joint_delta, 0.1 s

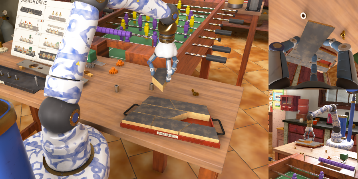R joints 4 29 -27 89 14 65 58, 512 -192 118, -1 0 -100, -2 -100 0, 68, tips 0 -49 146, 31 22 145, -32 22 146. Torso joints 563. Base. Camera -390 -392 627, 79 29 -54, 34 -94 -1

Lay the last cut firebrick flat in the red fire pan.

R515491443537521488632485t500519497i492490497m510487496 B500500500
